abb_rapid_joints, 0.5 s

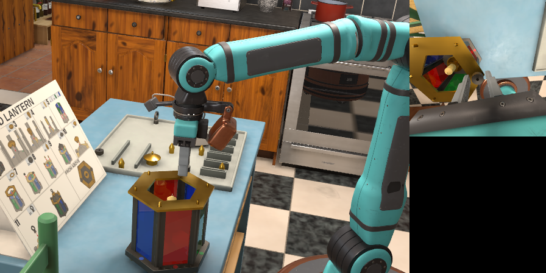R joints -6 -7 107 0 79 -159, 584 58 191, 0 0 -100, -25 -97 0, 35. Camera 789 1118 731, -21 -89 -39, -98 19 8
MoveAbsJ [-6.3,-6.6,107.5,0.1,78.8,-159.4], vmax, fine, tool0;
g_MoveTo 34.8;

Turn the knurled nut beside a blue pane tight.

MoveAbsJ [-6.4,-6.6,107.5,0.0,78.9,-131.2], vmax, fine, tool0;
g_MoveTo 4.2;
